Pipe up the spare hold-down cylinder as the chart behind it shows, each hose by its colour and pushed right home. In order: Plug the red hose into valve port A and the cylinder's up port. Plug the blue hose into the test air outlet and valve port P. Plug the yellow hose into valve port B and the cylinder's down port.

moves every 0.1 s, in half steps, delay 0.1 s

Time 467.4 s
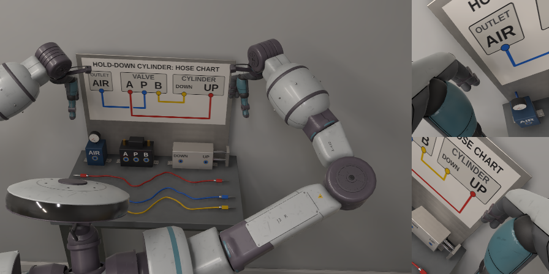C533 R537657547500600499475501597119t521486652i530630654m506630655e596649433 L387671556500600500524500403119t522514652i530370654m506370654e314662460

hold
Li499500500m500502500
Li497500500m500524498
Li494500500m500554482
Li493500499m502566454
Lm503548449
Lm502521463
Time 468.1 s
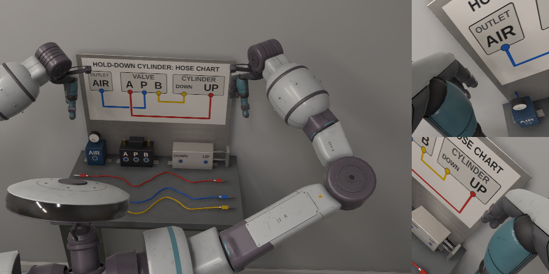C533 R537657547500600499475501597119t521486652i530630654m506630655e596649433 L387671556500600500524500403086t522514652i522374654m508440613e314662460

hold
Lm500502492
Lm500500494
Ri499500500m500498500
Ri497500500m500476498
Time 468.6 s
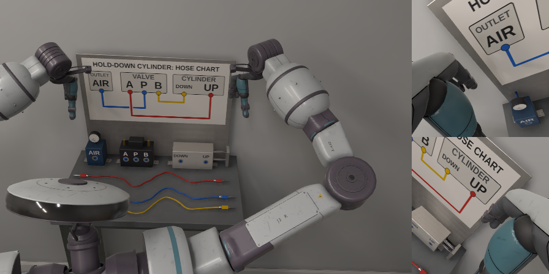C533 R537657547500600499475501597119t521486652i530630654m506630654e596649433 L387671556500600500524500403083t522514652i522374654m508446593e314662460

Ri494500500m501446482
Ri493500499m502434454
Rm502452449
Rm502479463
hold
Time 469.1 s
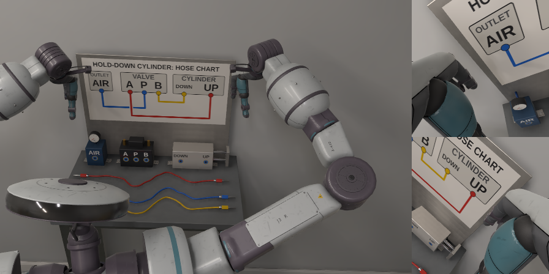C533 R537657547500600499475501597084t521486652i522626654m508556602e596649433 L387671556500600500524500403083t522514652i522374654m508446593e314662460

Rm501498492
Rm500500494
B499503497
B496508492
B493513487
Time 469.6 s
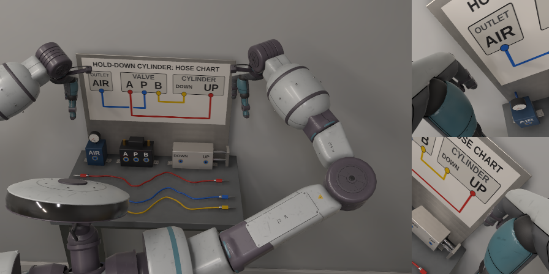C533 R538658546500600499476501597083t521486652i522625654m508555593e595649430 L388671556500600499523499403083t522514652i522374654m508446593e313662461

B493513487
B496508492
hold
hold
hold
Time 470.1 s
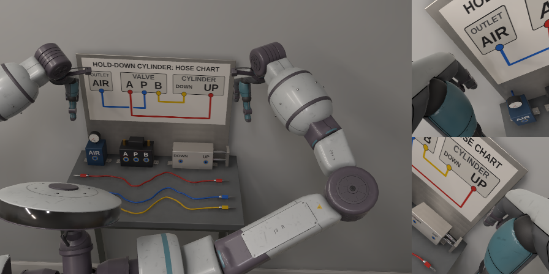C533 R539657540500600499479501598083t521486652i522625654m508555593e594649424 L389671554500600500521500402083t522514652i522374654m508446593e313662461

hold
hold
hold
hold
hold
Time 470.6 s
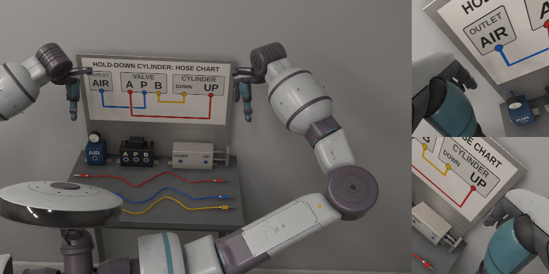C533 R539657540500600499479501598083t521486652i522625654m508555593e594649424 L389671554500600500521500402083t522514652i522374654m508446593e313662461

hold
hold
L498502496
L496512486500504500500
L491526471500506500500
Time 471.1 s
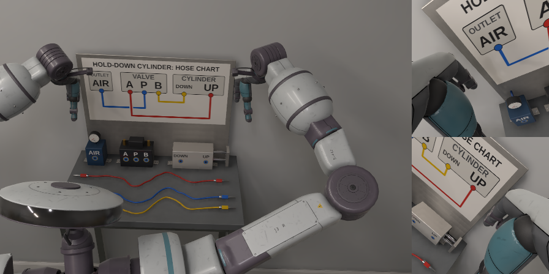C533 R539657540500600499479501598083t521486652i522625654m508555593e594649424 L389672553500600500520500402083t522514652i522374654m508446593e312663461

L487540454501510498500
L486550440501512498500e445532460
L486556427500514500500e443530453
L488558419500514500500e441536449
L490562417498514499500e442536445
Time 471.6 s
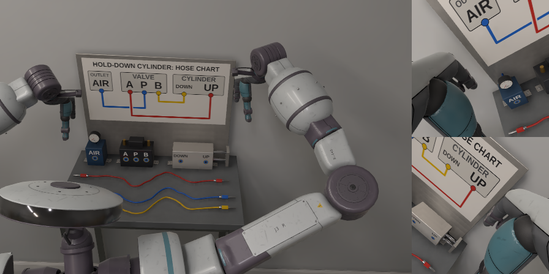C533 R539657540500600499479501598083t521486652i522625654m508555593e594649424 L385685536500600501509501400083t522514652i522374654m508446593e297672450

L490556423497514500500
L493548435497512500500
L497532452497508500500
L499518473
hold
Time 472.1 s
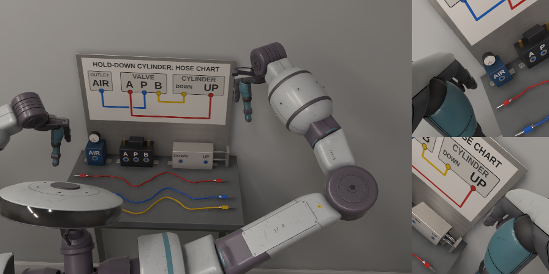C533 R539657540500600499479501598083t521486652i522625654m508555593e594649424 L383696521499600501500501400083t522514652i522375654m508446593e288678440

hold
L500500500498500499500
L500500500
R498504499t500502501i499497501 L499502502t500498501i500503501
R497516500t500505501i499494500 L500508506t500495501i500506500
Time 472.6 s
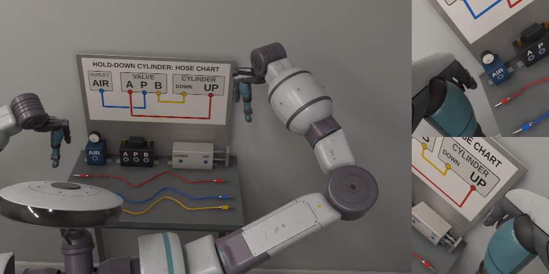C533 R539657540500600499479501598083t521486652i522625654m508555593e594649424 L384696521500600500500500400083t522514652i522375654m508446593e288678440

R497528503500502500500t500509501i500491500 L501516508t500491501i500509500
R497536503500504500500t500511501i500491499 L502520513t500489501i500510500
R496542502500504500500t500512501 L501520514t500488501i499509500e500504503
R494546500t500507499i500495499 L500522513t500493499i500510500
R494550500500504500500t500504499i500493500 L500522513t500496499i500511496
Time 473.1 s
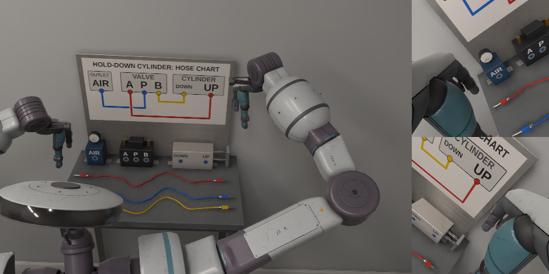C533 R538667541500600499481501598061t522502654i521611654m508555593e596654424 L384701524500600500500500400059t522498654i521391655m508446593e288680441

R493552502t500506499i500490496 L500526516t500494499i501510490
R493554505500504500500t500509500i501489490 L500528518t500491500i502509486
R495554503500504500500t500509498i502490485 L500530518t500491498i503508485
R493554502500504500500t501510492i503491485 L500530518t500490492i502509490
R494554500500504500500t502511484i502492491 L500530518t502489484i502510495
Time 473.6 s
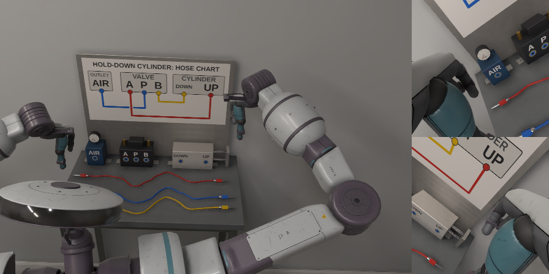C533 R536682542500600499485501599040t522514651i524594639m508555593e599663425 L384709528500600500500500400039t522486651i525408636m508446593e289685443

R493554502500504500500t502510482i502491496 L500530518t502490482i501510499
R493554502500504500500t501508487i501490499 L500530518t501491488i500505500e502510504
R495554503500504500500t500508495i501495500 L500530518t500491494i500504500e503508505
R493554502500504500500t500509499i500496500 L501530517t500490498e503510505
R493554502500504500500t500508500 L503530518
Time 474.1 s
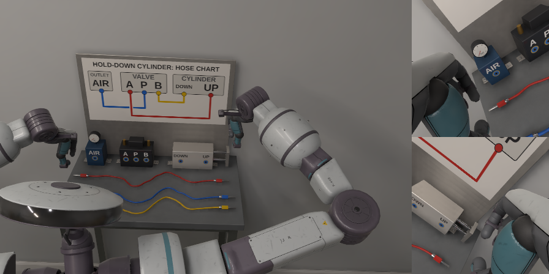C533 R534697542500600499489501599019t524529634i526583635m508554593e601672426 L384717533500600500500500400018t524470633i526418635m508446593e289688445

R493554502t500504500 L500530518t500497500
R496556502500504500500 L500532518t500499500
R493554502t500502500 L500532518t500499500
R493552502500504500500t500501499i500497499 L501530517i501503499
R493554502500504500500t500499500i500499500 L500530516t500501500i500501500
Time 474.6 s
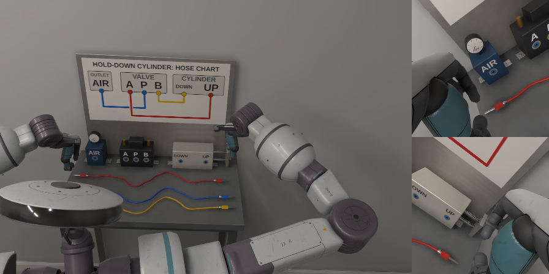C533 R532712543500600499492501600012t524535633i526581635m508554593e603681427 L384726538500600500500500400013t524466633i526419635m508446593e291693447

R493554502502504501500t500501500i500501500 L498530514t501500500i500499500
R493554502500504500500i500501500 L500528513t500499500i499499500
R493554502500504500500i500501500 L501528511500502500500i500499500
R495550503501504498500 L501526511t500499500e500508503
R496550502 L501526508e502504501
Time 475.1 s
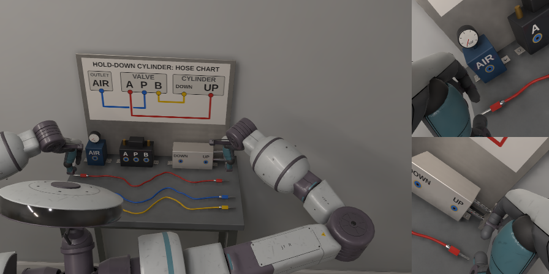C533 R531726543500600500496500600012t524535633i526581635m508554593e604690429 L384734542500600500499500400012t524465633i526419635m508446593e291696448

R494546500500504500500 L501522508
R494540500 L501520508
R494540500500502500500e500520503 L500522506
R496534502500502500500 L499518507
R496530502500502500500 L500518506
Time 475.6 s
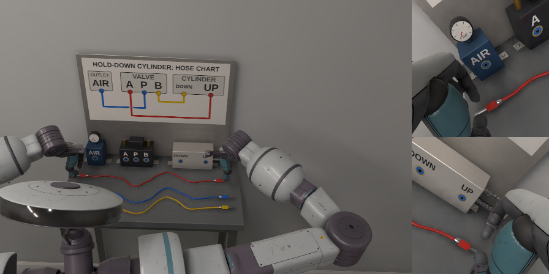C533 R529737544500600500499500600012t524535633i526581635m508554593e604695429 L384739544500600500499500400012t524465633i526419635m508446593e292699449

R496522502 L502512504
L502506501
R500504500
hold
hold
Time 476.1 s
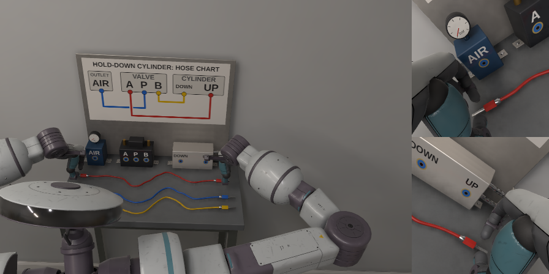C533 R529740544500600500499500600012t524535633i526581635m508554593e604694429 L385741544500600500499500400012t524465633i526419635m508446593e292700449

R489506506500502500500e493430505 L512506508
R477510514 L522510514
R470518516 L522520514
R475534513 L516532512e512510513
R487538509 L512534508e506510508
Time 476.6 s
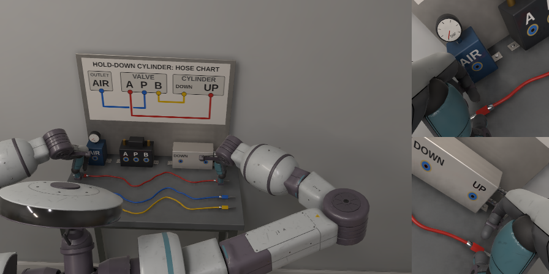C533 R524745547501600500500500600012t524535633i526581635m508554593e599674434 L389745547500600499499499400012t524465633i526419635m508446593e295702453

R496530505 L506528502
R500518500 L501518498
hold
L500504500
R500504500
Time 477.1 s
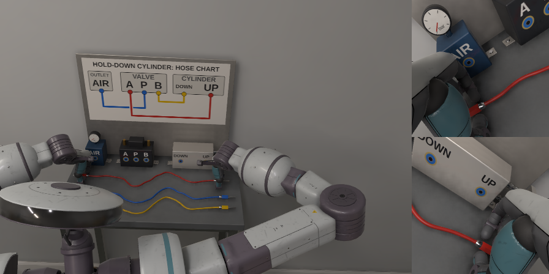C533 R523749547500600500501500600012t524536633i526581635m508554593e599675435 L390749547500600500499500400012t524465633i526419634m508446593e296703453

Ri500500501 Li499500501
Rt500503500i500497501 Lt500497500i500502501
Rt500504500i500496501 Lt500496500i500504501
Ri500495501 Lt500496500
Rt500503500i501495501 Li500504501
Ri501495501 Lt500498500i500504501
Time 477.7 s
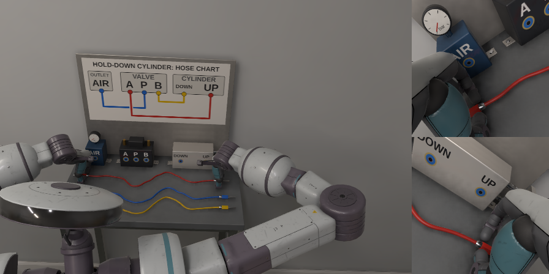C533 R523749547500600500501500600005t524539633i527576635m508554593e599675435 L390749548500600500499500400006t524461633i526423635m508446593e296703453

Rt500502500i501495500 Lt500498500i500504501
Rt500503500i500495500 Lt500497500i501504500
Rt500499500i499500500 Lt500497500i501504500
Rt500502498i500498499m500500499 Lt500501500i500500501
Rt501504498i501496499m500500498 Lt500498498i500502499m500500499
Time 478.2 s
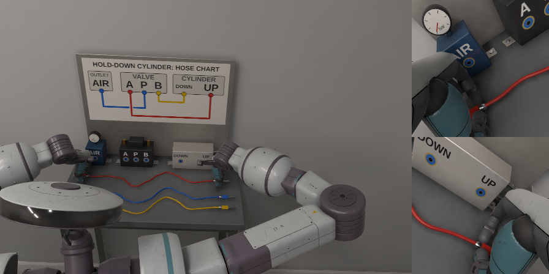C533 R523749547500600500501500600002t524540633i527572635m508554592e599675435 L390749548500600500499500400002t524459633i527428635m508446593e296703453

R500494500 L501494498t500497498i500503499m500500498
R500474500m500500498 L501474498
R499448492500496500500t500504499 L501446493500504500500m500500498
R500424479500490500500t500504499i500497498 L503424479498510499500t501497499i501503499e494462492
R500420466499486502500t500505499i500496498m500500499e519552472 L506420466498514499500m500500498e489458485
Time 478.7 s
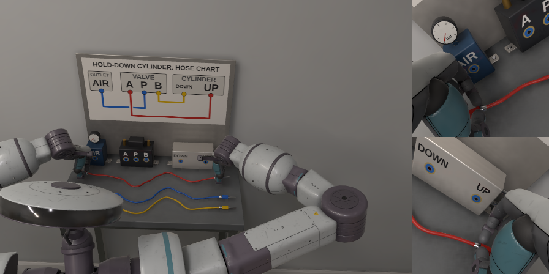C533 R523739545500600500497500600000t524543633i527570635m508555590e601677432 L390739546501600499496499400000t524457632i527429635m508446590e295699452

R498428456497482503500i501495497e522600477 L510428455498518499500t501496499i501504498
R498440451496478502500t500506498i501494497m500500498 L512440452497522497500t500495499
R498446451496472502500i501493497e505610497 L516444453497528497500t500494498i500505498m500500499
R492446451495462503500t500507497e499578502 L526444451495538496500i500506498
R490456460493454502500t501507497i502492496e499532502 L535452459494546495500t501493497i501507497
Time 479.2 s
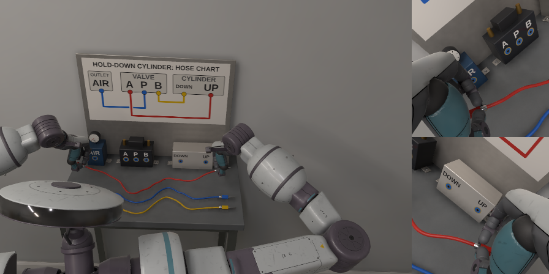C533 R522722533497600498473501596000t524543633i527570636m508555588e604705429 L394722533502600498472498404000t524457633i527429635m508446588e291692447

R487474478493450502500 L544474477494550495500i502508496m500500499
R486494498493448505500t501508496i502491495m500500499 L549492498494550495500t501492497
R482510511493448505500 L553510512492550493500
R484512518493450505500t500510495i501490494e494358495 L551514520494550495500t501490496i501509495m500500499
R484514521493454505500e481372513 L547516519494546495500
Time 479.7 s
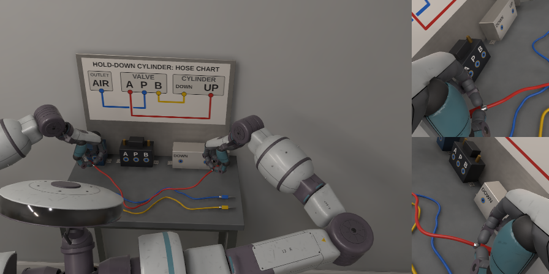C533 R518720531497600491431504572000t525543633i527570636m509555587e603685428 L408719531503600491431496428000t525456633i528430635m508446587e298696455

R485518524495456506500t501511495i502489494m500500499e474408530 L545518521495544496500t501489495i502511494
R485522529496458505500 L544522525497542495500
R487528531496460505500t501512494i502488493m500500499e464438554 L542528528497540495500e549526545
R485534532496460505500e458440561 L538532533495540496500t501488494i501512493m500500499e553524546
R484538537496460505500t501513494i503487492m500500499e448440569 L535536536495540496500
